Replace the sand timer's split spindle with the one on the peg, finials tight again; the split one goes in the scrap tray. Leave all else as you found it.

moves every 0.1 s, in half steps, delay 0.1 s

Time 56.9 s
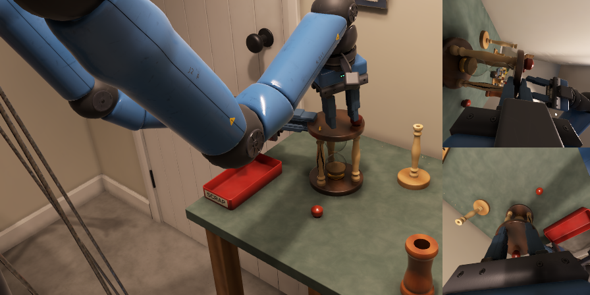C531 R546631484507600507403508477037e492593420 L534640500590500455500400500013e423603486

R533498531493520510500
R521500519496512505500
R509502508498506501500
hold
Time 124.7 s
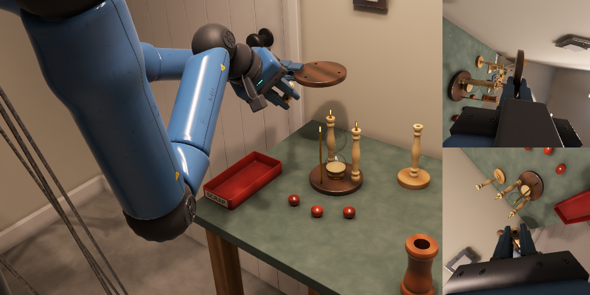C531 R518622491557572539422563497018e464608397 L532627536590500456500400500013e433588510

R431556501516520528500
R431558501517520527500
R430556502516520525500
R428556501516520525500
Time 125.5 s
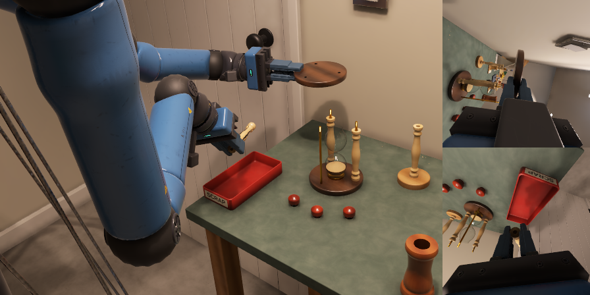C531 R489649492539581544410524536018e459610388 L532627536590500456500400500013e433588510

R484576502516520525500
R493574500515518524500
R497562500509512516500
R499548498506506508500
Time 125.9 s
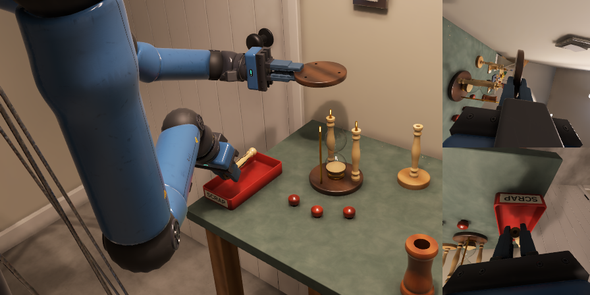C531 R485665493531582548414503551018e459610385 L532627536590500456500400500013e433588510

R500538500
R500530500501500502513
R500514500
hold
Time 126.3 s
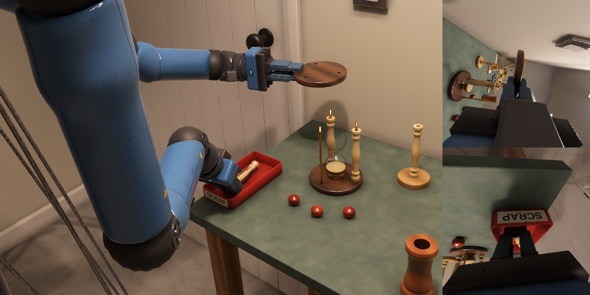C531 R485673493529582549415499552018e459610386 L532627536590500456500400500013e433588510

hold
hold
hold
R499484498496498495500
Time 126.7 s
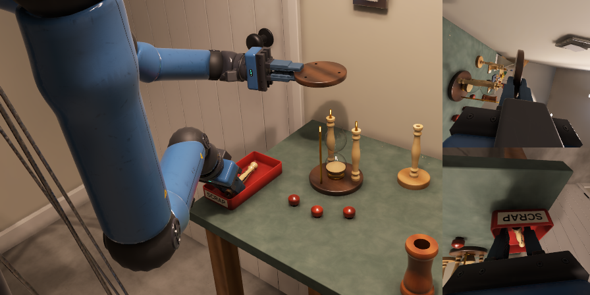C531 R486673493529582549415499552031e459610386 L532627536590500456500400500013e433588510

R502464499493494490500
R506436498488490484500
R513412498485486479500
R523398498481484477500
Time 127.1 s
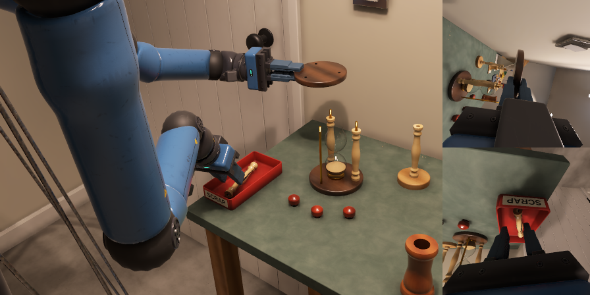C531 R486663492534583545412511546031e459610386 L532627536590500456500400500013e433588510

R533396498479484475500
R538400497481484474500
R538408497482486476500
R529430499487490482500
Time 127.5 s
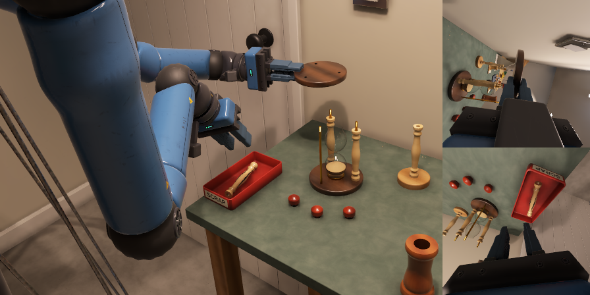C531 R494640492544581538411533532031e459610391 L532627536590500456500400500013e433588510

R517456500488488487500
R507478500473460477500
R502492499458430467500
R499500498450418463500
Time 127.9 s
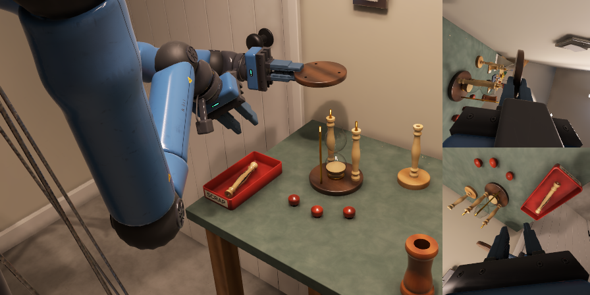C531 R497632492548580536414551503031e460609395 L532627536590500456500400500013e433588510

R500500500449414461500
R500500500447414462500
R500500500447414462500
R500500500447414462500
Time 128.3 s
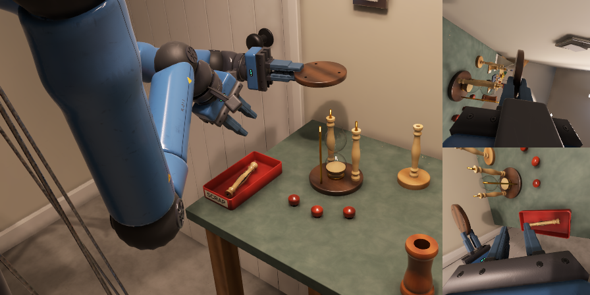C531 R497632492549580535453558434031e460609395 L532627536590500456500400500013e433588510

R502500499451420464500
R513498498469448475500
R532496496486480488500
R560494493493492490500
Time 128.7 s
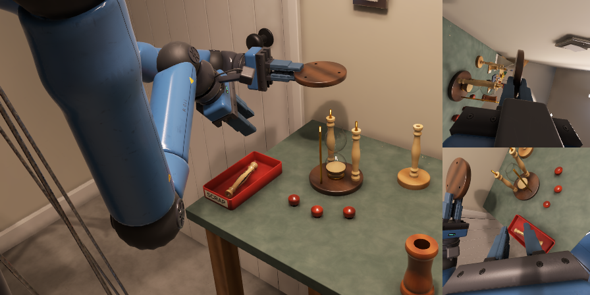C531 R499632491549580535503539408031e460609395 L532627536590500456500400500013e433588510

R584492492492492489500
R600492491490492487500
R604490490489492486500
R604490490489492486500
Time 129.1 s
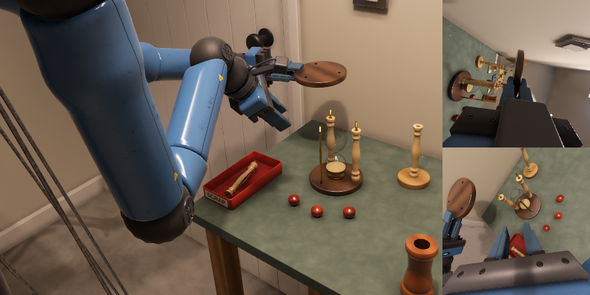C531 R519630490554578533512532406031e463608397 L532627536590500456500400500013e433588510

R604490490489492486500
R604490490491490484500
R604490490491490484500
R604490490488492484500
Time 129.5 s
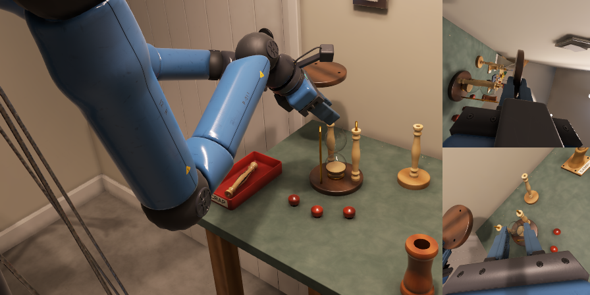C531 R542628488560574531522522405031e469607401 L532627536590500456500400500013e433588510

R606494491488492484503
R602508494488490484500
R596526496488490484500
R583546501491490484500
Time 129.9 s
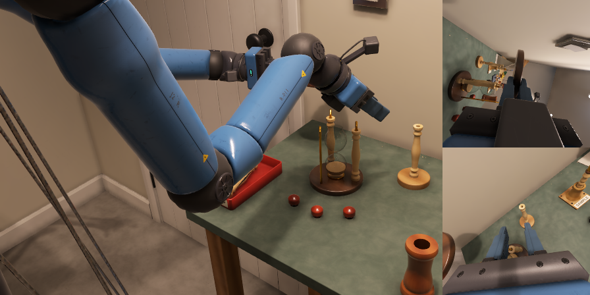C531 R566629486566569529531510405034e478604406 L532627536590500456500400500013e433588510

R568556504492490486500
R545546504493494490500
R525528504495496494500
R510514503
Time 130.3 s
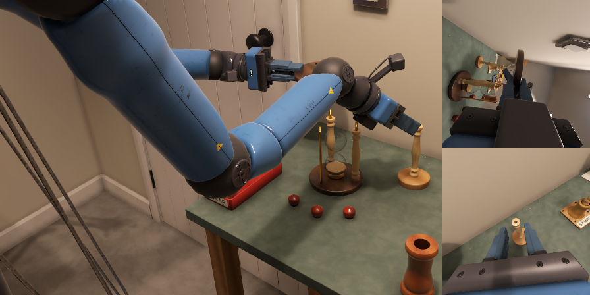C531 R579640486571565528537501407034e485601409 L532627536590500456500400500013e433588510

hold
hold
hold
hold
R505506504
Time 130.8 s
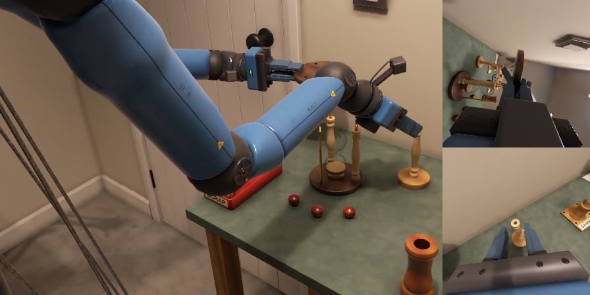C531 R580641487571564529537500407034e485600410 L532627536590500456500400500013e433588510

R514512505
R522518509
R526524511
R524520509
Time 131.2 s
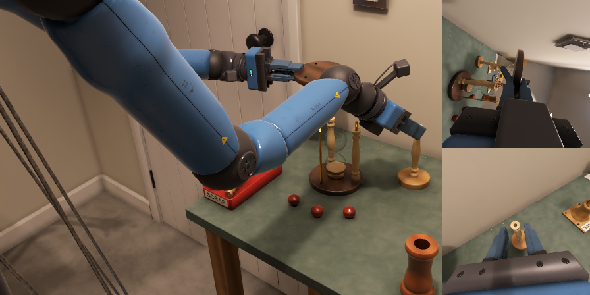C531 R583644488571564528537500407034e488599412 L532627536590500456500400500013e433588510

R518514507
R507506502
hold
R499500498
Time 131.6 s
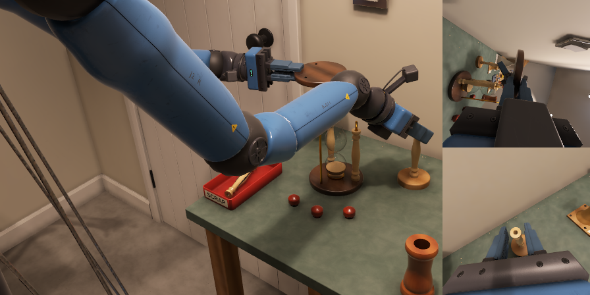C531 R587647490571565528537500407034e491596415 L532627536590500456500400500013e433588510

R500500500500500500466
hold
hold
hold
